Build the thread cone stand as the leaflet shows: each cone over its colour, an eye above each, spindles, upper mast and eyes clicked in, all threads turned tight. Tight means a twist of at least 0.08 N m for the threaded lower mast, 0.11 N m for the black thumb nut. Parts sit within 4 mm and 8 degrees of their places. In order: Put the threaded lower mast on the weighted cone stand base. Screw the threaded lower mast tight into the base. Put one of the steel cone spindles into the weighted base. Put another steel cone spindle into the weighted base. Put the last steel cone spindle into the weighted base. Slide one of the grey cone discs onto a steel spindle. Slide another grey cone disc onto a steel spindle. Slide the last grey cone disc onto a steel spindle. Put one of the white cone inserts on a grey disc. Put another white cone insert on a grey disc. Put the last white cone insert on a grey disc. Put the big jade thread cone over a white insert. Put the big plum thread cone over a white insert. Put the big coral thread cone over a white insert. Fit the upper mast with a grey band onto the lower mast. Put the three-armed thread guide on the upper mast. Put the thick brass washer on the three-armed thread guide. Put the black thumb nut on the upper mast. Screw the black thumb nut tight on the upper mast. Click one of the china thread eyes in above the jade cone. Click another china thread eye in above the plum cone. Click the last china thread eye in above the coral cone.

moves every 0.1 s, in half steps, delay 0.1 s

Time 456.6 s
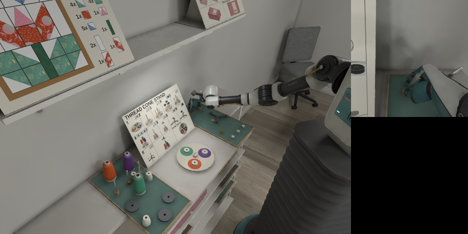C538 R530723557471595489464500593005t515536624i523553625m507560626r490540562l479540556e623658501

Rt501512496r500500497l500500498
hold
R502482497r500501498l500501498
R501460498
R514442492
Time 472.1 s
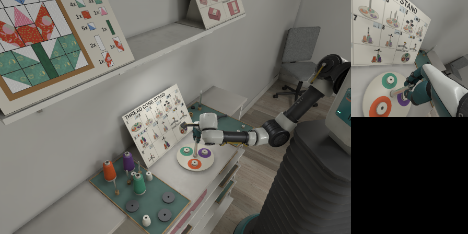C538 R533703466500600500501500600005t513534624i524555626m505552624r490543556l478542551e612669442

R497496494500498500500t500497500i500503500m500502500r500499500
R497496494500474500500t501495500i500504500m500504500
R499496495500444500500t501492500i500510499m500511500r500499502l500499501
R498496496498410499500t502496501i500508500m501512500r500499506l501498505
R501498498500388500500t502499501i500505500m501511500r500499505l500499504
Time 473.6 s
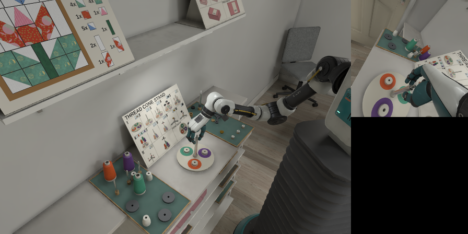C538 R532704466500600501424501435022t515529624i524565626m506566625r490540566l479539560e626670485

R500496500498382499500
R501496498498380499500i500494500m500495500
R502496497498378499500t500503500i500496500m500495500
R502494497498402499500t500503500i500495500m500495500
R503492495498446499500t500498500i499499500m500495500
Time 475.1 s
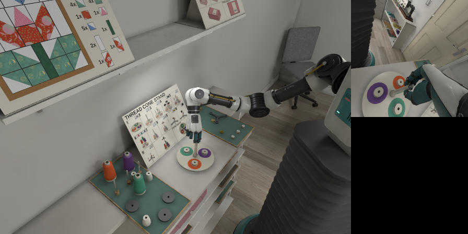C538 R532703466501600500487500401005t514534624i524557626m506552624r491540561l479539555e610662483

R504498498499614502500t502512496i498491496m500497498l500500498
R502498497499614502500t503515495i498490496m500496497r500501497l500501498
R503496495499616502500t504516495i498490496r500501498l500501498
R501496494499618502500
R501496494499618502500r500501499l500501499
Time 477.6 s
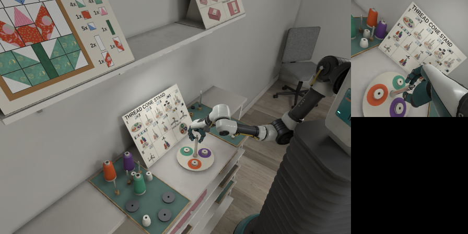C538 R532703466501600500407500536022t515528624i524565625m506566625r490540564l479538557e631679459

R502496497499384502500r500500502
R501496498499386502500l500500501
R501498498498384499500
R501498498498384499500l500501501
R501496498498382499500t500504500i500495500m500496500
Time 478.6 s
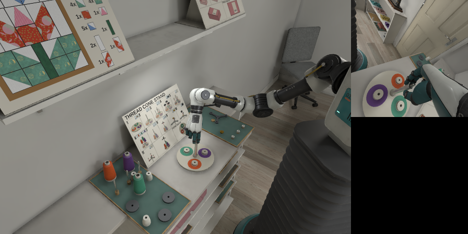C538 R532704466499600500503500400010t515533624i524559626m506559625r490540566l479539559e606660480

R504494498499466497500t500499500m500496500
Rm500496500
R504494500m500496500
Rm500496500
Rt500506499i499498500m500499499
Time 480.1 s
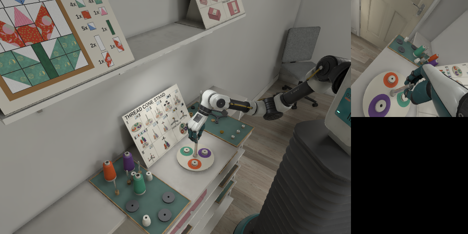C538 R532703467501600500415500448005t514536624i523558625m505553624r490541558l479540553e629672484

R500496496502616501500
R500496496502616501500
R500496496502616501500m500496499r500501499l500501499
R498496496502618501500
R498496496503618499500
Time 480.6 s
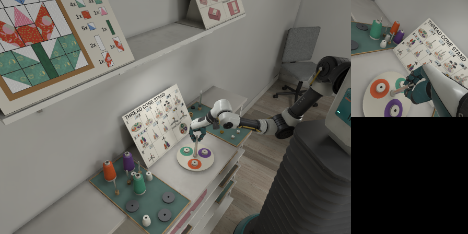C538 R533703467500600499409500541004t514536624i524557625m505552624r490542556l478542551e632679458

R498496496503622499500
R496496495501622498500
R496496495501620498500t504517494i497491497m500497498r499501500
R495496497501620498500t504515495i498492497
R497494498503586499500t502507498i499496499m500499499
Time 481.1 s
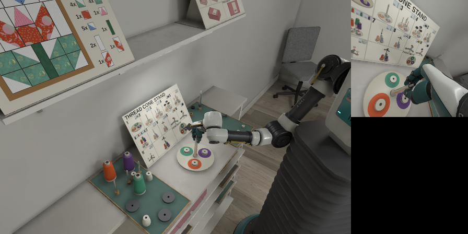C538 R533704466500600499487501599004t514535624i524557625m505551624r490543556l478542551e615671443

R497494501t500499500i501500500m500501500r501499500
R496494502502498501500t500497500i500503500m500503500
R497494501500476500500t501496500i500505500m500505501
R498496499500444500500t502494500i500508500m500513501r500499502l500499501
R501498498501410498500t502495499i500505500m501513500r499499506l501498505
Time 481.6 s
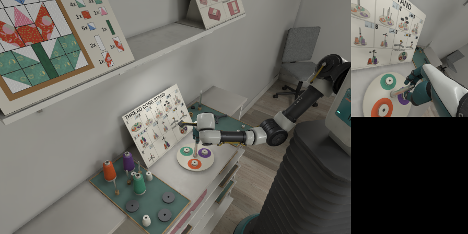C538 R532703467500600500488500599016t514530624i524562625m505558625r491541557l478542551e614671443

R504498498501386498500t501497500m501509500l500498504
R505494499500380500500t501500500m501502500l500500504
R505494499499380502500r500500502l500499504
R503496499501380503500t500502500r500500502l501499504
R501498498501380503500t500501500r500500502
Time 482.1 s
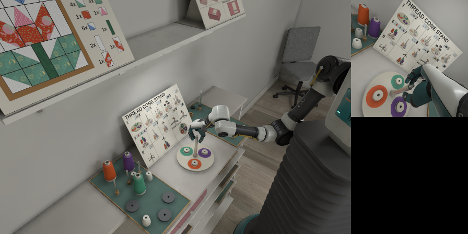C538 R532703467500600500411500545022t515528624i524565625m506566625r490541563l478539558e631679457

R501498498500382500500r500500502
R502498497498386499500r500500502
R501496498498388499500l500500501
R501496498498386499500
R501496498498382499500
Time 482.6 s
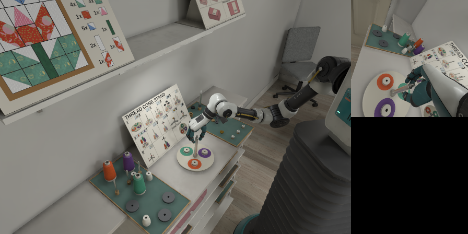C538 R532703467500600501413501451022t515528624i524565625m506566625r490541566l478539560e630672483

R501496498498380499500t500505500i499495500m500496500
R499496497498382499500
R499496497498380499500i500495500m500496500
R501496498498380499500t500504500i500499500m500496500
R502494497498402499500t500504500i500501500m500496500
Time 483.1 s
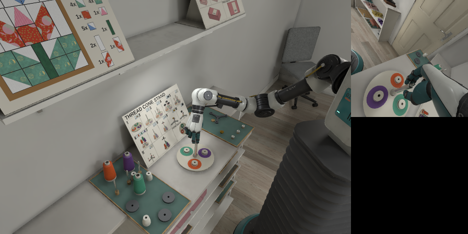C538 R532704467499600501494501400012t515533624i524561626m506561625r490541566l478539560e608661482

R504492498498446499500t500504500m500496500
R505494499t500504500m500496500
Rt500499500i500499500m500496501
Rt500504498i500497499m500499499
R504496498501502498500t501511496i499494498m500496497r500500498l501501498
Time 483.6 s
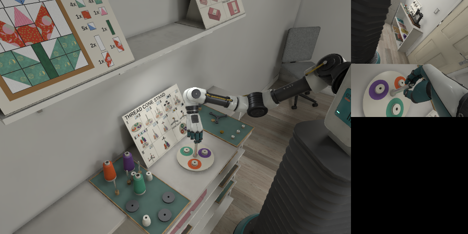C538 R532703467499600500518500402009t515535625i524561625m506557626r490541566l478539560e602657478

R503498499501514498500t502518494i499492498m499493496r500500497
R503496499500532500500t502517494i499493498m499492496l501500497
R503496499500566500500t502514495i499494498m500494497r500500497l501500497
R504496498500598500500t502511496m500496498r500500497
R504496498500612500500t502513496i498493498m500496498l500500498
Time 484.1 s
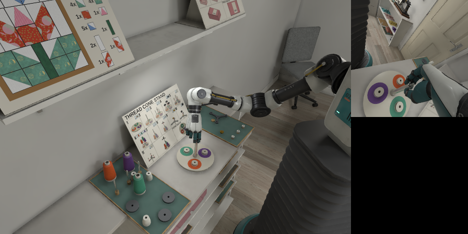C538 R532703467501600500478501402005t515538624i524560625m506555624r490541561l479540556e612663484

R505496496499616502500t502515494i498492497m500495497r500500497l500500498
R502496497499616502500l500500498
R500496496499614502500i498491497r500501497l500501498
R500496496501616503500t502515495m500494498l500501498
R499494495502616501500
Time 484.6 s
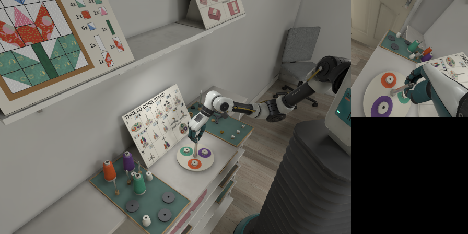C538 R533704467500600499407500463005t515537624i524560625m506555624r490541558l479540553e631674481

R498494496502616501500r500501499l500501498
R498496496502616501500
R498496496502616501500
R497496498503618499500t502517494m499496498r499501499
R497496498501620498500
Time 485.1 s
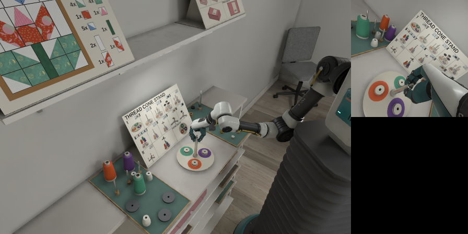C538 R533704467500600499418501557005t515536624i524559625m506554624r490542556l478541551e630678454

R496496500503620499500
R496496500503622499500
R496494500503620499500i499493498
R497494501503592499500t501508498i499497499m500498499
R499494502t501500500i500501500m500501500
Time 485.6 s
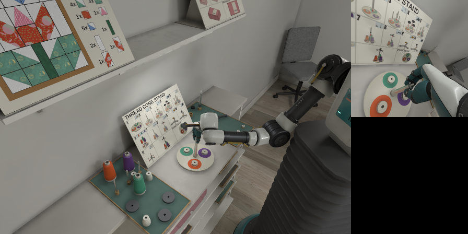C538 R533704466500600499499501600005t513536624i524558625m505554624r489543556l478541551e612669442

R501494503503502499500t501498500i500503500m500502500
R501494503501478498500t502497500i500505500m500504500
R501496498500448500500t502495499i500506500m500509500r500499502l500499502
R502496497500414500500t502495499i500504500r500499504l500499503
R504498498500390500500t502496499m501506501l501498506
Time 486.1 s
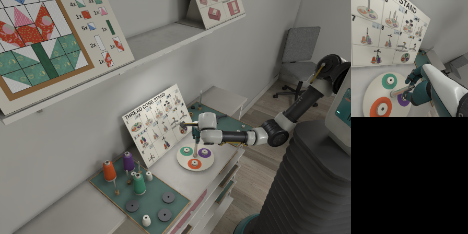C538 R532704467500600499473501596020t515529624i523564625m505563624r490542558l478541552e618673443

R504496500502380501500t501499500r500499506l501500504
R503496499502380501500l500500502
R503496499502382501500r500499505l500500502
R501496498500382500500r500500502
R501496498500382500500t499501500r500500502
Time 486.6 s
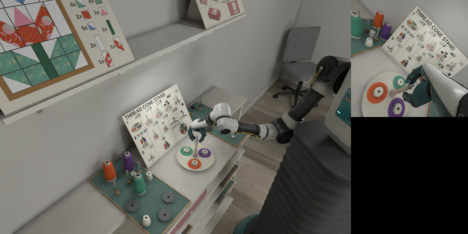C538 R532703467500600501404500528022t516528624i523565625m506565625r490540565l478540558e632679461

R501496498498384499500l501500502
R501496498498386499500
R502498497498386499500
R499498497498382499500
R501496498498382499500t500504500i500497500m500495500
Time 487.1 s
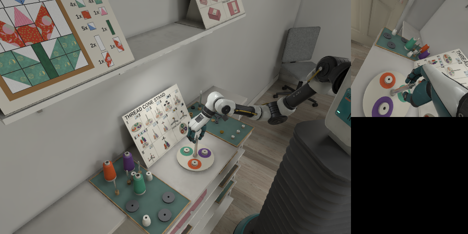C538 R533704467500600502423501436021t515528624i523565625m506565625r490540566l479540559e627670485

R500494500497380498500
R500496500497380498500t500504500i500497500m500495500
R499494497498380499500t500504500i500496500m500495500
R501494494498400499500m500499500
R503492495498442499500t500504500i500501500m500501500
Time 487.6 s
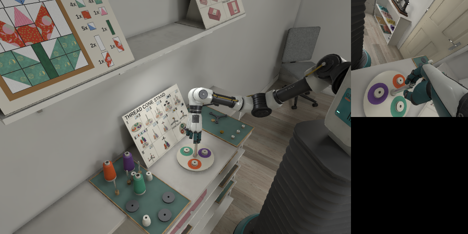C538 R532704466499600500509500400010t515534624i524560625m506558626r490540566l479540559e605659479

Rt501500500i500501500m500499500
Rt501506498i500498499m500495498r500500499l500500499
Rt501512496i499493498m500492497r500500497l500500497
hold
Rt501508498i499497500m499495498r500500497l501500497
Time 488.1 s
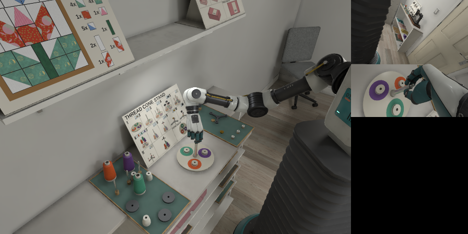C538 R532703466500600499518499402007t515535624i523558624m507557625r490540564l478540557e602657478

R503496499500506500500t501510497m499494498r500500497l501501498
R503496499500518500500i499497499l501501498
R503498499500544500500t501511496i500496498m500493497r500500497l500500498
R503498499502580501500l500500498
R503496499502608501500r500501497l500500498
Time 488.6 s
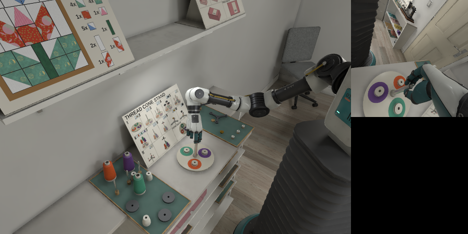C538 R532703467500600500490500401007t515536624i524559624m506557625r490540560l479540554e610661483

R504496498500616500500t501512496i499494499r500501497l500501498
R504496498499616502500t502514495i498493498m499492496
R502496497499614502500t502515495r500501498l500501499
R502496497499616502500l500501499
R501496498501616503500r500501499
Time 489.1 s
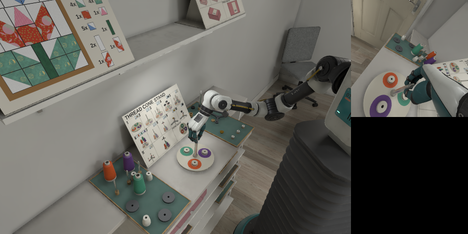C538 R533704467501600499412500453006t515536624i524558625m505556625r490542556l478542551e630672483

R501496498502614501500i499492497m500493497r500502499
R499496497502614501500
R498496499503616499500
R498496499503618499500
R498496499503620499500
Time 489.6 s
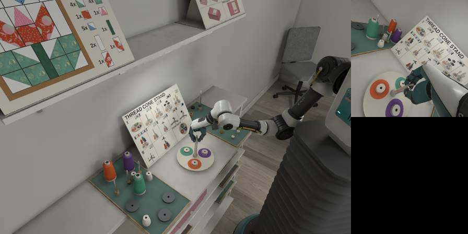C538 R533704466500600499411501546005t516536624i524558625m505554624r490543556l478542551e631679457

R498496499503622499500t501516494m500496498
R498496499503622499500
R498496499503620499500
R499494502503614499500t501512496i498495499m500497499
R499494502503574499500t501504499i499499500m500499500
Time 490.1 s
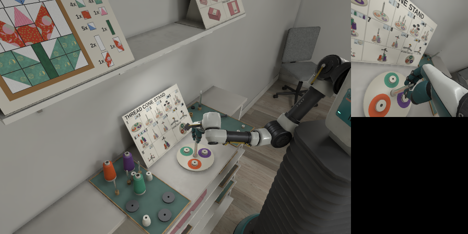C538 R533704466499600499491500600005t515535624i524557625m505554624r490543556l478542551e614670442

R502494501501526498500t501499500i500502500m500501500
R502494501501490498500t501498500i501504500m500503500
R502494501500466500500t501496500i501506500m500505500
R501496498500434500500t501496499m500510500r500498504l500498503
R504498498500404500500t501496500i500504501r500499503l500499503
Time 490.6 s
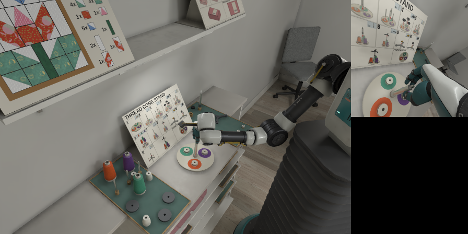C538 R532703467500600500483500598017t515530624i525563625m505560625r490543557l478542551e616671443

R504498498500384500500t500498500m501505501r500498507l501498505
R504496498502382501500r500499504l501499503
R503496499502380501500t500501500i499500500r500500504l500500502
R503496499499382502500r500500502l500500502
R501496498499382502500r500500502
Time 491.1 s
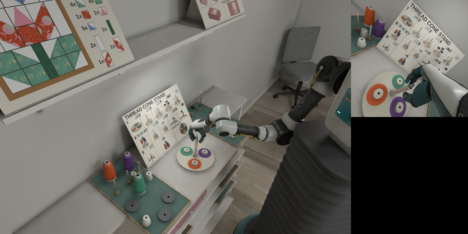C538 R533704467500600500408500539022t515528624i524565626m506565626r490541563l478540557e631679458

R501496498499386502500r500500502l500500502
R501496498500386500500r500500502
R501496498498386499500r500499501
R499496497498384499500r500499501
R501496498498382499500t500503500i500496500m500496500l501499501
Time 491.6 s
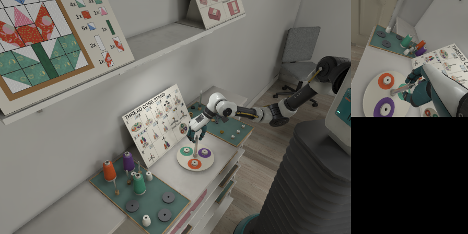C538 R533704467500600501416501446022t515528624i523565626m506565626r490540566l478540558e629672484

R501496498498380499500t500504500i500495500m500494500
R501496498498380499500t500504500i500494500m500494500
R499496497498380499500t500504500i500494500m500494500
R499494497498384499500t500504500i500499499m500499499
R502492497498416499500t500504500i500500499
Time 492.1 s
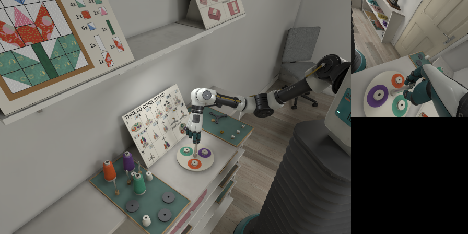C538 R532704467499600500500501400010t515534624i524559626m506558626r490540566l479539559e607660481

R504492498498460499500t500504500
Rt500504498i499495499m500496499r500500499
R505496499t501511496i499492498m500493498r500500497l500500498
Rt502516494i498490497m499490497
R503496499501504498500t503522491i498489496m499489495r500500497l501500497
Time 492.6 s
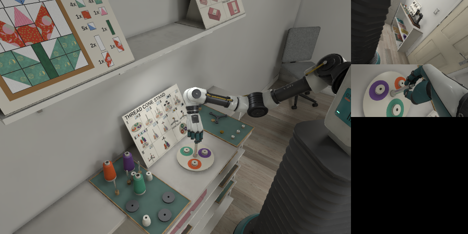C538 R532703466500600499518499402007t515535624i524557625m506557625r490540564l479539558e602658478

R503496499501518498500t504526489i498488496m499487494r500500497
R503496499500542500500l501501498
R503496499502576501500i497488495r500500497l500500498
R503498499502602501500m499487493l500500498
R503498499500616500500t503526489r500500497l500500498
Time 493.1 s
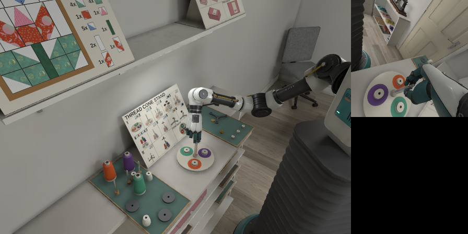C538 R532703466501600500472501404005t515536624i523556625m506557625r491540560l479539554e614663485

R503496499499616502500
R501496498499616502500t503525489i498487495r499501498l500501498
R501496498501614503500
R501496498502614501500
R501496498502616501500r500501499l500501499
